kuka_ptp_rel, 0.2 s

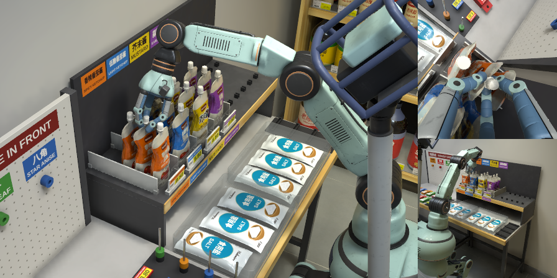R joints -12 24 52 27 84 1, 563 228 337, 4 50 -87, 99 13 12, 2, tips 0 -10 148, 1 7 145, -10 4 148. Torso joints 118. Base. Camera -116 1259 1214, 34 -72 -60, -89 -46 4

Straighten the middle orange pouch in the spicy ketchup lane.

GRIP(0.0)
